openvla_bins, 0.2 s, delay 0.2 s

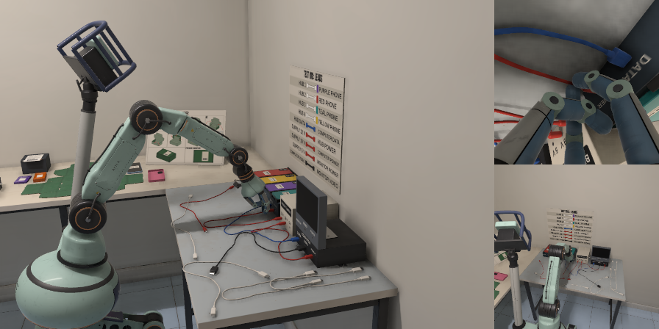R 66 175 1722, 42 83 37, 87 -48 8, 13, tips 0 29 102, 8 -1 145, -8 -1 145. Base. Camera 710, -2 -95 -30

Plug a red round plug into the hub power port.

131 128 129 128 128 128 1 128 128 128 128 128 128 128 128 128 128 128 128
